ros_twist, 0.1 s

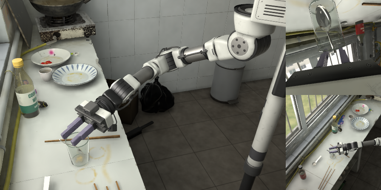R 597 492 108, 17 96 -22, -99 17 0, 33. Camera 140 916 638, 40 -74 -54, -88 -48 1

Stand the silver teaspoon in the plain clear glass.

twist: {linear: {x: -0.009, y: -0.046, z: 0.035}, angular: {x: 0.00, y: 0.00, z: 0.00}}
gripper: {position: 0.040}
